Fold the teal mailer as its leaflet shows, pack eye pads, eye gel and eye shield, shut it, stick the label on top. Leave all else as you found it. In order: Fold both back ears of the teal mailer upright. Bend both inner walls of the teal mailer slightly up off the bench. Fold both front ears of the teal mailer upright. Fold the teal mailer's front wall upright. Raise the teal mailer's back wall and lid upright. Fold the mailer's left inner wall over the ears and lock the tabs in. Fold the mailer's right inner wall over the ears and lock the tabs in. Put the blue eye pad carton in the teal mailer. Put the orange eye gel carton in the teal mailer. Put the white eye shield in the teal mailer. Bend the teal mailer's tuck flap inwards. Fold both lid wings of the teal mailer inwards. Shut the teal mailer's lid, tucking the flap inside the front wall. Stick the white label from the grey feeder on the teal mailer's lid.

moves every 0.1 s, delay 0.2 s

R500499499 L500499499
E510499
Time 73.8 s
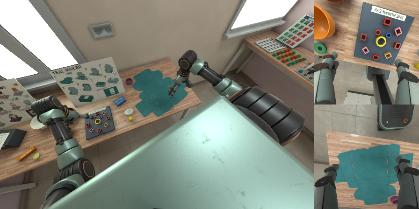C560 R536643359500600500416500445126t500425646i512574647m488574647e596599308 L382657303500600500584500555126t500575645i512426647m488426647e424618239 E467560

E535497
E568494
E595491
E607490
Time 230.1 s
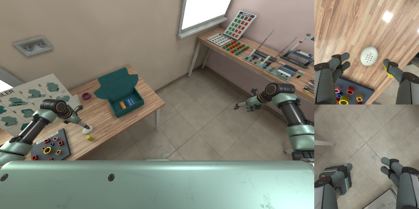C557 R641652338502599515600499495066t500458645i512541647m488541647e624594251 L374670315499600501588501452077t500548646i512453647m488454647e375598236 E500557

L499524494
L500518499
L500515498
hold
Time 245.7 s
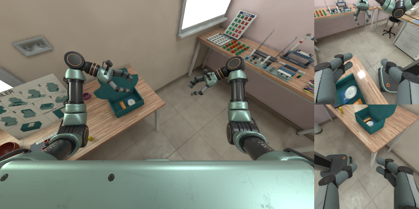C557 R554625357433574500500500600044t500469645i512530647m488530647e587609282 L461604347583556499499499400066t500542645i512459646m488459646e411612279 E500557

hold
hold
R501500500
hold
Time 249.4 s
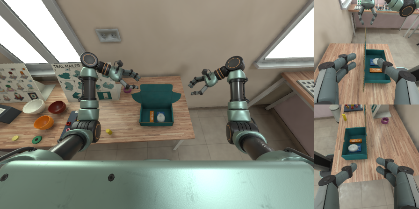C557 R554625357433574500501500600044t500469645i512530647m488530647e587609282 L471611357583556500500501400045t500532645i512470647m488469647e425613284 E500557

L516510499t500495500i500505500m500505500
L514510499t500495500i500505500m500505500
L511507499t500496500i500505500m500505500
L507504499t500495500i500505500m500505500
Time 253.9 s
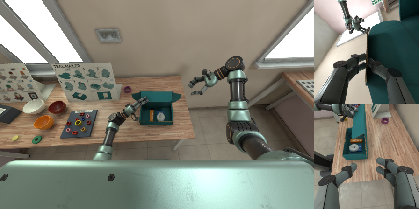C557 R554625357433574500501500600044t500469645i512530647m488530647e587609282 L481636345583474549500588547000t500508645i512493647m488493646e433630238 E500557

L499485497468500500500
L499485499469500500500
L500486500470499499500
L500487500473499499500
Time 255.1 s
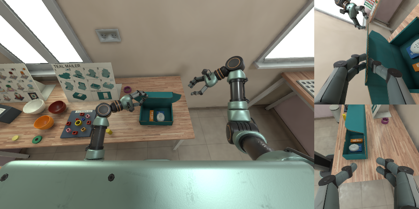C557 R554625357433574500501500600044t500469645i512530647m488530647e587609283 L481626345583519553500594467000t500508645i512494646m488493646e429630235 E500557

R492506498502500500500t500502500i500497500m500497500 L495499499t500502500i500498500m500498500
R489509497503500500500t500501500i500499500m500499500 L489498499t500503500i500497500m500497500
R487512497503501500500t500505500i500496500m500496500 L480496499t500504500i500497500m500496500
R486513497504501500500t500502500i500497500m500497500 L468494500t500509500i500489500m500490500
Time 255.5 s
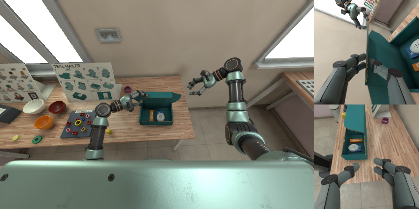C557 R551628357433574502501498600033t500474645i512525647m488524647e585612281 L480626345583519553500594467002t500510645i512491647m488491647e426629235 E500557

R485513497504500499500i500499500m500499500 L460493501498500500500i500491500
R485514497504500499500t500503499i500497499m500497499 L463497504489499502500
R486513497503501500500t500503500i500497500m500498500 L473503508477497504500
R489511499t500502500i500498500 L482508513468496506500
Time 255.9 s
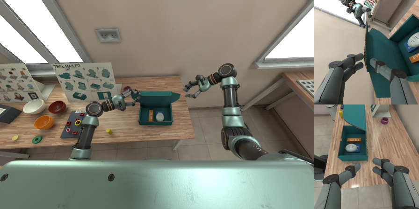C557 R545634356433574506501493600027t500477645i512522647m488521647e581616277 L466625345583521552499593464019t500519645i512483647m488483647e407624237 E500557

R492510500t500502500i500498500m500497500 L486512515462495507500
R492510500t500500501i500499500m500499500 L488513516459494508500
R491510500t500503499i500497499m500497499 L487514517458494508500
R492508500t500500501i500500501m500501500 L487514517459494508500
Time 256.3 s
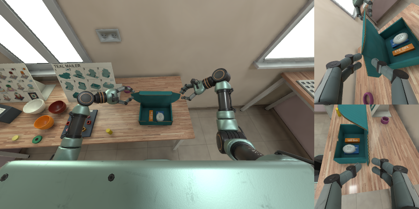C557 R541639356433574508502491600021t500480645i512519646m488519646e577618275 L458630350577550539496566425021t500520645i512481647m488481647e407622254 E500557

R492507500i500501500 L491515514462495508500
R494507499 L503517509475497506500
R495505499t500499500i500501500 L513519503489499503500
R497502498 L516518500
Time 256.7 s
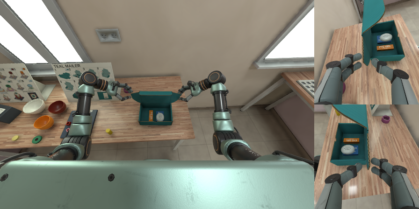C557 R537643356433574508502491600021t500480646i512519646m488519646e574619274 L454637357568572510498515401021t500520645i512481647m488481647e418617275 E500557

R498500499 L513513499
R499500499 L507507499500500500500
hold
L500499500
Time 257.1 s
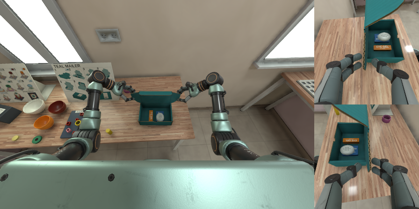C557 R536644357433574508502491600022t500480646i512519646m488519646e573619274 L459644357567574506498509400021t500520645i512481647m488481647e423618276 E500557

hold
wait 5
Rt500505500i500495500m500496500 Lt500496501i500506500m500506500
hold
Rt500505500i500495500m500496500 Lt500495500i500506500m500506500
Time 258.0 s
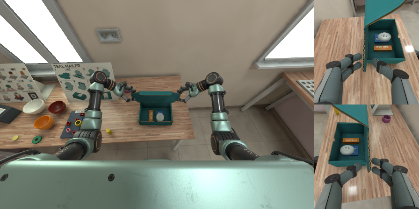C557 R536644357433574508502491600022t500480646i512519646m488519646e573619274 L459644357567574506498509400021t500520645i512481647m488481647e423618276 E500557

Rt500505500i500495500m500496500 Lt500494500i500506500m500506500
Rt500505500i500495500m500496500 Lt500494500i500506500m500506500
Rt500505500i500495500m500496500 Lt500495500i500506500m500506500
Rt500505500i500495500m500496500 Lt500494500i500501500m500506500
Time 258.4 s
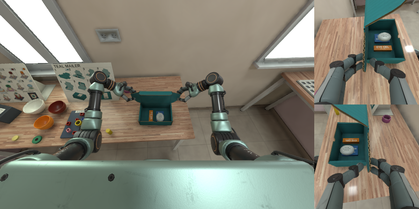C557 R536644357433574508502491600010t500486646i512513647m488514646e573619274 L459644357567574506498509400008t500513646i512488647m488489647e423618276 E500557

Rt500505500i500495500m500496500 Lt500498499i500502499m500501499
R500499498t500505500i500499500m500496500 Lt500495498i500505498m500504498
Rt500500499m500496500 Lt500491495i500509496m500507496
Rt500502499i500497499m500499500 Lt500488493i500511495m500510495
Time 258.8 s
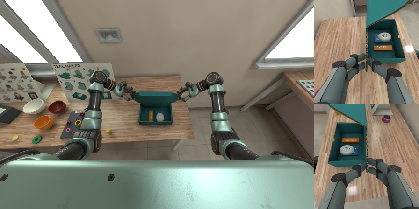C557 R536644357433574508502491600001t500492646i512509647m488510646e573619274 L459644357567574506498509400001t500510646i512491647m488492647e423618276 E500557

R500499499t500507497i500492497m500496498 Lt500488494m500509496
Rt500512495i500490496m500494497 Lm500509496
Rt500514493i500488495m500491496
R500499498500502500500 L500499498499498500500
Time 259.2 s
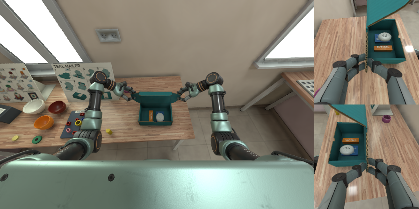C557 R536644356433574508502491600000t500492646i512509647m488508646e573620274 L459644357567574506498509400000t500508645i512493646m488494646e423618276 E500557

R499499496498507500500 L500499496498493500500
R498498494496513501500 L502498494496487500500
R496498492494519502500t500512494m500491496 L503498491494481499500
R495498490493523502500 L505498490494477498500
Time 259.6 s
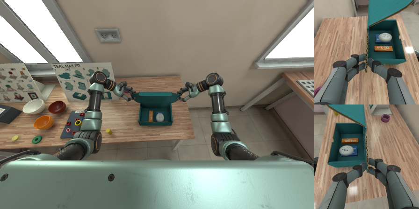C557 R536644356434574511509493599000t500493645i512508647m488508646e573621271 L459644357567574509505507400000t500508645i512493646m488493646e423620273 E500557

R492499489494524502500 L507499489494476498500
R490499488496525503500 L510499488495475497500
R488498489497525504500m500489495 L511499488496474497500i500509497m500511496
R487499489496525505500 L513499488496475495500
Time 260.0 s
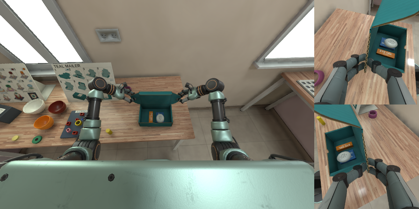C557 R535644353439575526541502591000t500494645i512508647m488509646e571626260 L460644353562575523537498407000t500508644i512493646m488492646e423625262 E500557

R487499490494523507500 L513499490495477493500
R487500491494521510500m500492497 L513500491493479490500
R486501492493520512500 L514500491492479487500
R485502491495519514500 L515501490495481485500
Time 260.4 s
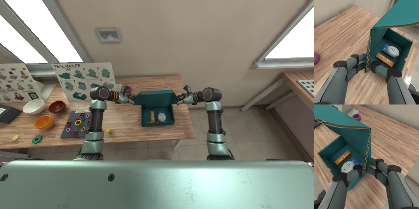C557 R531644349445573541569512571000t500493645i512511647m488507645e564629249 L464644350556573539566489426000t500508645i512493647m488492646e429629251 E500557

R484504489500518516500 L516504490499482484500
R485508487506516515500 L515507488505483485500
R486511485511512513500m500493498 L513510486511486486500
R488514484516507510500t500515493m500491497 L512514485516492489500
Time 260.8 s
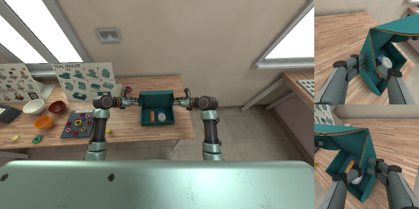C557 R526645346445563555582529549001t500491646i512511647m488508646e557630234 L469645346557563552580471448000t500510646i512492647m488493646e434630236 E500557

R491518484520502507500 L509518484520497493500
R493520485521500503500 L507521485521500496500
R495520487520499501500 L505521488520501497500
R496518490518499500500 L503520491519501497500
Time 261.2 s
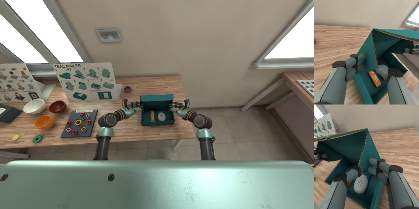C557 R524649341447539575585525546004t500490647i512514648m488510646e552627216 L471649341555540573583475451003t500511646i512491647m488490646e439628218 E500557

R498516492517499500500 L501519492517500498500
R499515493516499500500 L500519493516500499500
R500516494516500499500 L500519494515500499500
R500514495515500499500 L498518494514500500500
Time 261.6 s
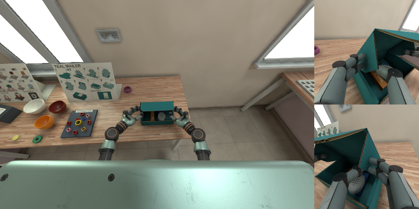C557 R524655336449518584586512549003t500492646i512513648m488510646e552625210 L471654337553518583585489448003t500511646i512491647m488490647e440626212 E500557

R500512497513501499500 L498516495512499500500
R500508498509501499500 L498512496508500500500
R500504500i500488495m500489496 L498507498503501500500
R499501501502499500500
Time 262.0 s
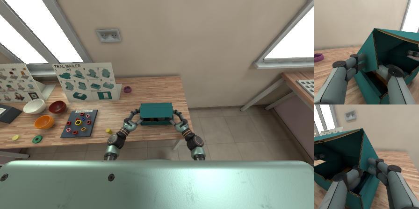C557 R524660334452502588588501548000t500493646i512510647m488510646e552626211 L470659335550501586586499450002t500511646i512492647m488491647e441626212 E500557

hold
R499499501
Li500510496m500511496
Rt500511495i500491496m500492497 Lt500493497i500505498m500505498
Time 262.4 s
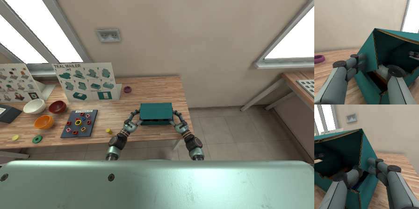C557 R525661334452500588588500548000t500493646i512510647m488510646e553626211 L470660335550499586586500450002t500511646i512492647m488491647e440627213 E500557

Rt500509496i500492497m500493498 L499504498t500501500i500499500m500499500
Rt500507496i500493497m500494498 L499504497t500502500i500498500m500498500
Rt500506497i500494498m500495499 L499503496t500502500i500497500m500497500
Ri500495498 L499501490t500503500i500496500m500497500
Rt500506498m500496499 L498499482t500507499i500491499m500492499
Ri500496499m500497499 L497498472501501501500t500516499i500484500m500484500
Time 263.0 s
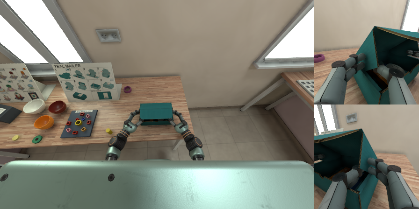C557 R524661334452500588588500548001t500492646i512510647m488509646e553626211 L470661333551500586586500449008t500514646i512489647m488488647e440626211 E500557

Rt500505498 L496497464502502502500t500521499i500478500m500478500
L495492468506507510500t500519500i500480500m500480500
L493486484512514521500t500511500
L491483496517519529500
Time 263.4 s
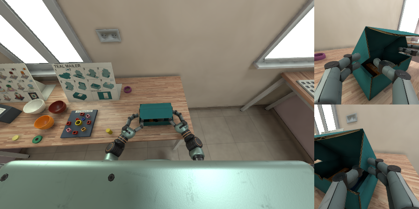C557 R524661334452500588588500548001t500491646i512510648m488509646e553626212 L468660321553500585585503447043t500532646i512471647m488471647e435622201 E500557

L491482502519521532500
L491481502519522533500
Ri500497499 L492480501519522534500
L493479502515521531500
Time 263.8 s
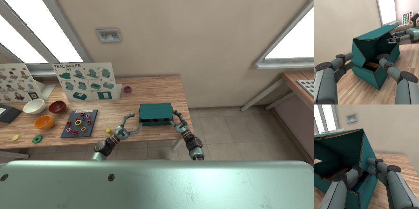C557 R525661334452500588588500548001t500491646i512510648m488509646e553626211 L466653319573509568556549433060t500539646i512462647m488462647e417620206 E500557

L495479504508518526500
L498477506495515518500
L500477509481509509500
L502477513470504503500
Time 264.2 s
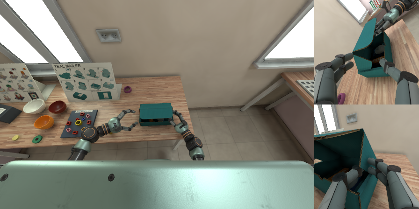C557 R525661334452500588588500548001t500491646i512510648m488509646e553626211 L463645320582532548510574434060t500539646i512462647m488462647e401617216 E500557

L504476515463501500500
L513480514463500499500
L530491511471500500500
L546500508480500500500
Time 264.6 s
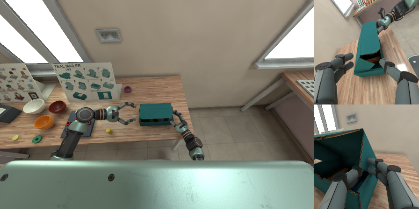C557 R525661334452500588588500548001t500491646i512510648m488509646e553626211 L464636325582551524502539408060t500539646i512462647m488462647e404622237 E500557

L554505506485500500500
L552507506487500500500
L537510505491500500500
L520511504495500500500
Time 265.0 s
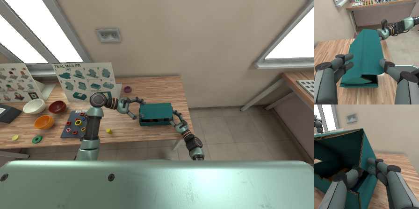C557 R524661334452500588588500548001t500491646i512510648m488509646e553626211 L483637328583556508503510401060t500539646i512462647m488462647e436629249 E500557

L507507501
hold
L500499499
hold
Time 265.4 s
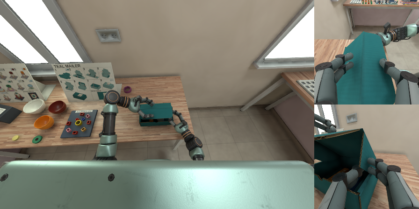C557 R524661334452500588588500548001t500491646i512510648m488509646e553626211 L491640330583556504503503400060t500539646i512462647m488462647e443629251 E500557

Rt500503498i500498499m500498499 L500500499
R500500498t500501500i500499500m500499500 L498502500501498500500
Rt500499500i500501500m500501500 L497504500502497500500
R500499497t500498500i500503500m500503500
